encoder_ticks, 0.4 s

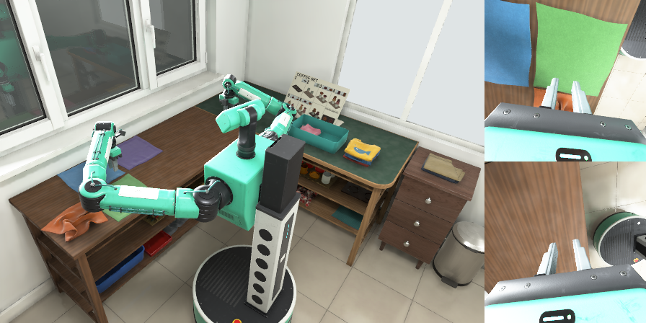R joints 64 77 -42 103 -91 113 -62, 494 -522 945, 0 0 -100, -100 9 0, 28. L joints 98 39 -87 88 96 -98 -45, 644 218 936, 0 0 -100, -100 8 0, 24. Torso joints 481. Base. Camera -528 1008 1963, 41 -69 -60, -84 -54 5
2782,2924,1565,3216,1015,3335,1348,28,3167,2493,1061,3054,3143,929,1538,24,481,0,0,2048

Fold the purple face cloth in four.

2922,2843,1398,3197,1015,3308,1422,28,3163,2453,1058,3022,3139,934,1544,27,480,0,0,2048
